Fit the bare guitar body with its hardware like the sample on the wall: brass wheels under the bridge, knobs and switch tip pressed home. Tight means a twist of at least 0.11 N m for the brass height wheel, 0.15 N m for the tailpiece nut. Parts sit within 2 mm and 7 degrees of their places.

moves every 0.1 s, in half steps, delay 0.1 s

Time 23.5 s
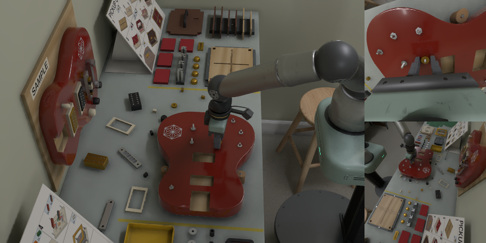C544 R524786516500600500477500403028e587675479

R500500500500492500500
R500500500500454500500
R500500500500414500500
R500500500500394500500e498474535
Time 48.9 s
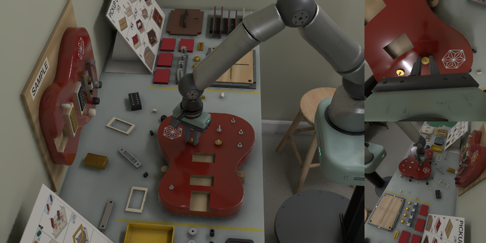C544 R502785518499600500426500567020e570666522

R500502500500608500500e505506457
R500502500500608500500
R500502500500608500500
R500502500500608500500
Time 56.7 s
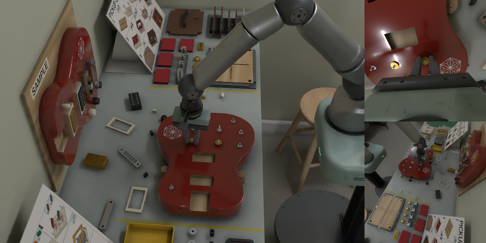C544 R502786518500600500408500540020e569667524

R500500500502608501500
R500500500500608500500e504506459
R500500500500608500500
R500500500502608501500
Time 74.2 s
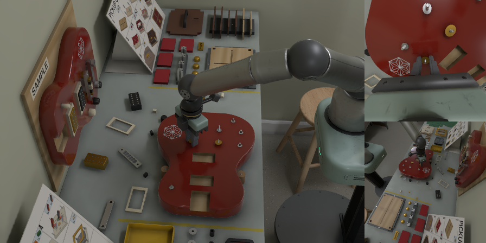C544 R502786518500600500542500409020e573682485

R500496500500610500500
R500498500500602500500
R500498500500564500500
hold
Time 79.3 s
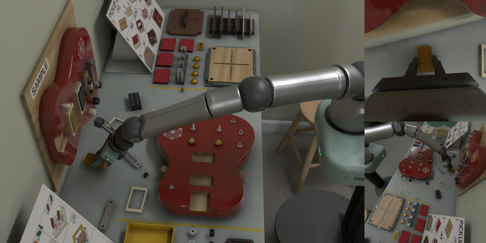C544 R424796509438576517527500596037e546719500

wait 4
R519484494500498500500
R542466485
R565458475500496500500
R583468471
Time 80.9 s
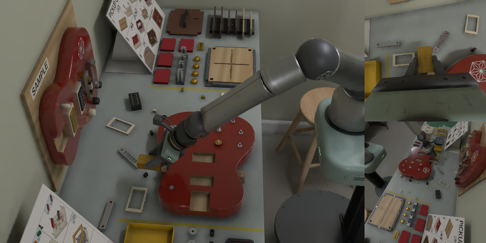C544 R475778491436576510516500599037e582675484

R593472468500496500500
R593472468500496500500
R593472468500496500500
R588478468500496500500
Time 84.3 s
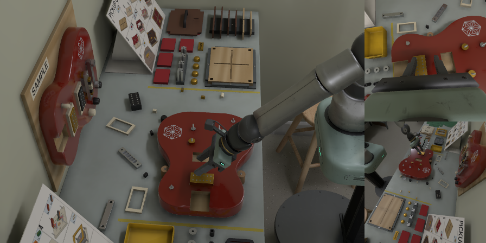C544 R504776489440579513521500598050e602667479

R447510593497532490500
R448510590497532490500
R450510590495532490500
R450510590495532490500
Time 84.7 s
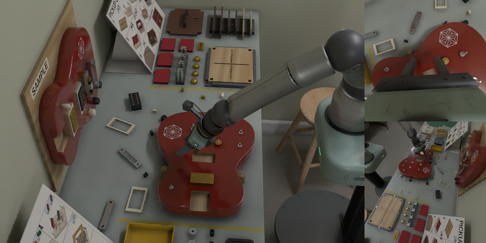C544 R492778510451584525544500590050e587672483

R449508592495532492500
R448508590495532492500
R448510590492532493500e431542532
R448510590492530493500
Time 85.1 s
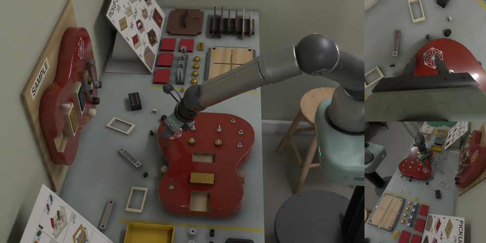C544 R481780530465588531565500576050e571680490

R448508590492530493500
R449508588492532493500
R449508588491532495500
R449510588491532497500
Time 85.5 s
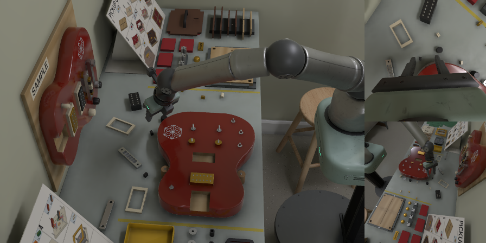C544 R469782550478592532582499557050e556691502

R449510588491532497500
R447508587491530497500
R447508587491530497500
R450510579492530497500
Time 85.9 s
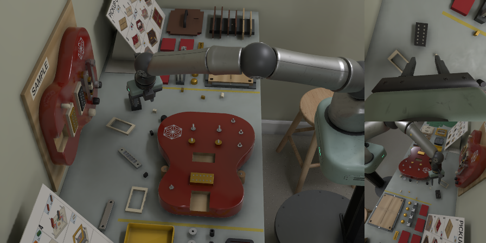C544 R457784570489595530593500536050e543707522

R465520555494520500500
R481526529496510501500
R490516509
R495506502
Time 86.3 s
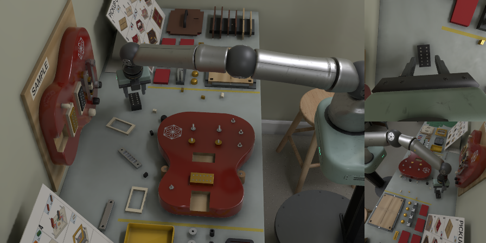C544 R451789581495596527597499522050e539719535

hold
hold
hold
hold
hold
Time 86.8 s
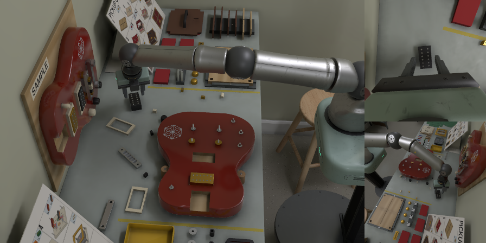C544 R451789581494596527597500523050e539719535

R499498497
hold
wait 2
R499520502
R499538502
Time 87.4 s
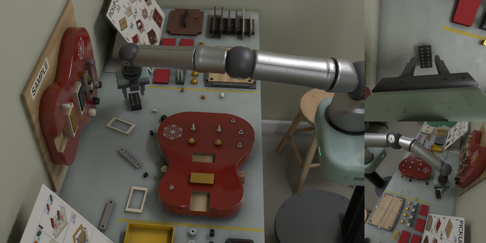C544 R451789581494596527597500523050e539720535

R500538500
R501526498
R500514500
hold
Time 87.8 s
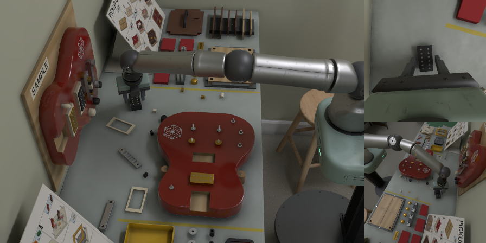C544 R451797580494596527597500523050e538723536

hold
R500500500500500500460
R500500500500500500460
R500500500500500500460
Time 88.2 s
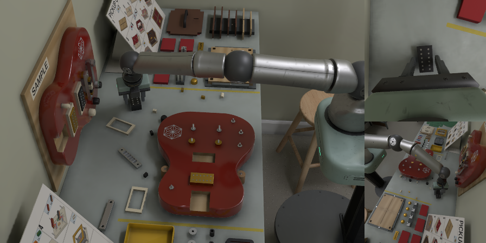C544 R451797581494596527597500523037e538723536

R500500500500500500490
R500500500500500500490
R500500500500500500490
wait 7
R502500501
hold
hold
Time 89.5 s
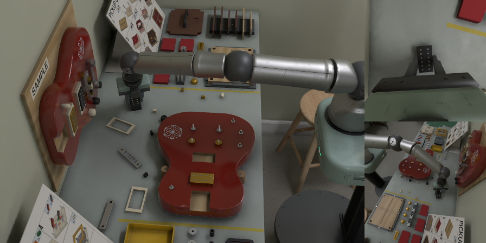C544 R451797581494596527597500523037e538723535

hold
R501474498
R505446491500496500500
R520430475500488500500
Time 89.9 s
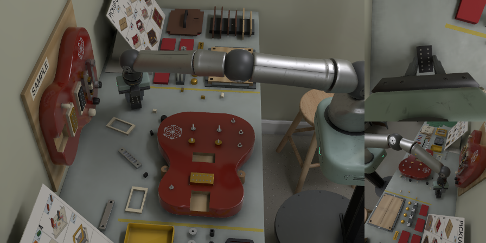C544 R451791580494596527597500524037e539719534

R533434457500482500500e525414432
R543448441500474500500
R553466432500468500500
R558478428500466500500
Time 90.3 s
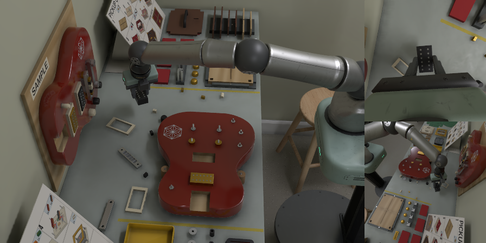C544 R460780568488596525591501542037e547698518

R559484426501466498500
R557488425501468498500
R557488425500468500500
R559486426500466500500
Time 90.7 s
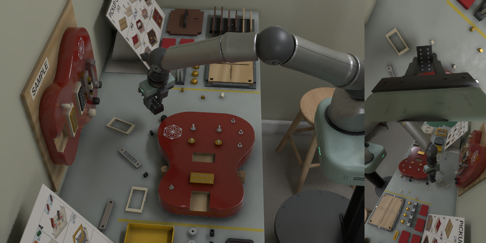C544 R474777551482596521576500564037e560682508

R559486426501466498500
R557488425499466497500
R557488425498466499500
R557488425500466500500
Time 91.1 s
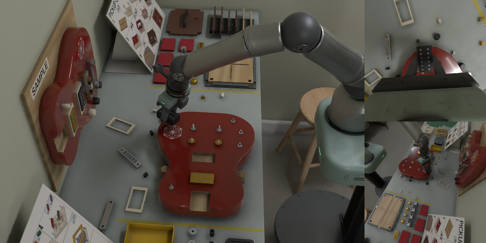C544 R487774535477596515556500583037e573669504

R558486423501466498500e558460487
R559486426501466498500e557464491
R559488426500466500500
R557490425498466499500
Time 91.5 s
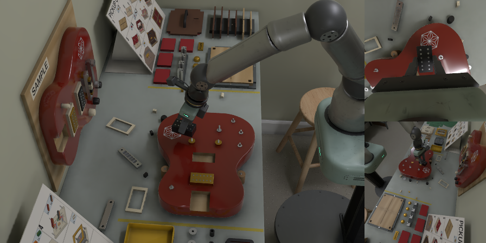C544 R500771518474596509532500595037e587660503

R557494427498468499500
R551510438500472500500
R539530451500478500500
R521544472501488498500
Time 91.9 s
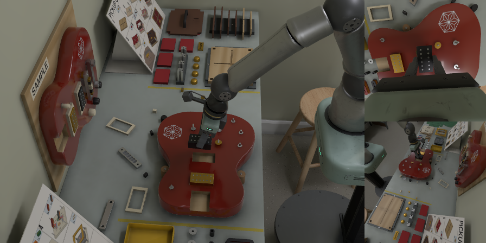C544 R511774504472596503511500599037e594656503

R505544491
R500528500
hold
hold
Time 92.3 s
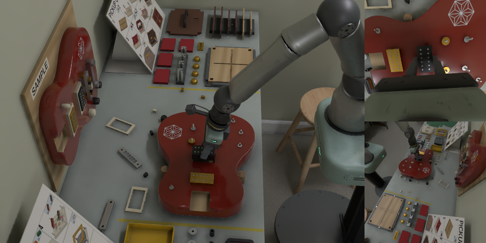C544 R512780502473596503510500600037e590659502

hold
R500506500
R502512501
R500516500
R500514500
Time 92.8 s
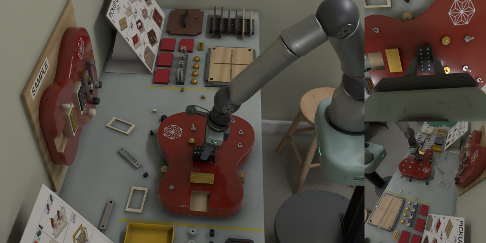C544 R512782503473596503510500600037e589660501

R500516500
R500518500
R500512500
hold
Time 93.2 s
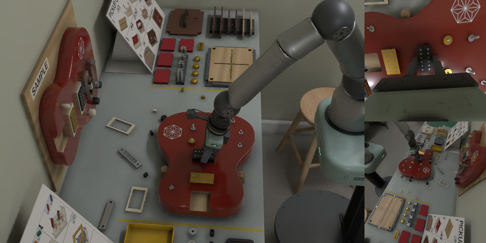C544 R512786502473596503510500600037e587661501

hold
R500500500500500500510
R500500500500500500508
hold
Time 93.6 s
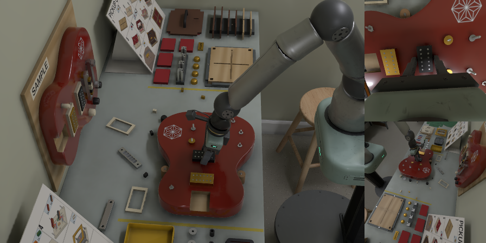C544 R512786503473596503510500600046e587661501

hold
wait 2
R500474500
R495450496500494500500
R470456483499474496500
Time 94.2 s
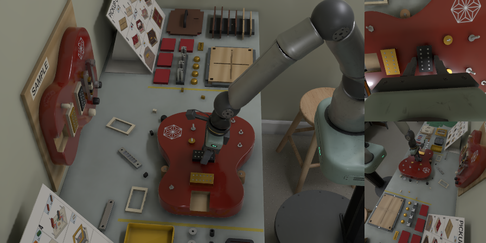C544 R512782502473596503509500600045e590659502

R440478465501450492517
R422498458502436488500e435534515
R415506452503430486500
R413512451503428486500
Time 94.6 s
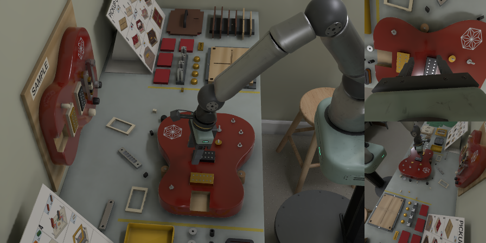C544 R498778495481598495470499595062e577665505

R415512454504426489500
R415512454508426490500
R412512455509428493500
R417510459508434495500
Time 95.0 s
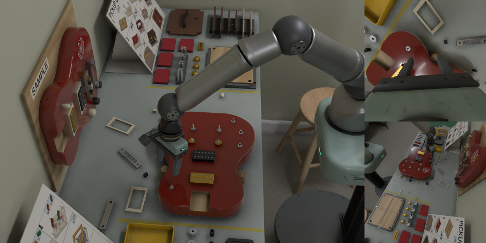C544 R479781484494600493423500564062e559684506

R424508464508440496500
R434518465508446496500
R446538472507456498500
R464550482504472501500
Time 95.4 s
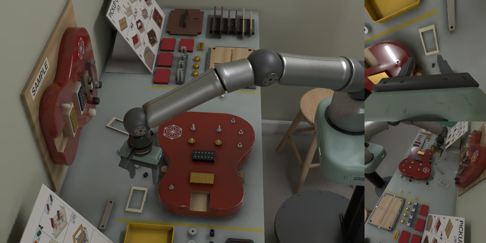C544 R464785476501600498403501524062e546711504

R484552492501488503500
R497538497
R499516497
hold
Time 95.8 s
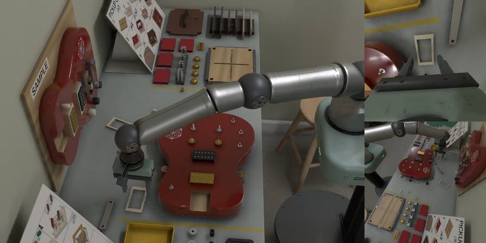C544 R460794475500600500401500515062e545719503

hold
hold
R500516500
R500532500
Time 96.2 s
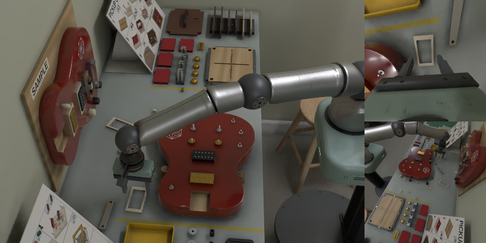C544 R460795475500600500401500515062e545720503

R500532500
R500522500
R500512500
R500504500
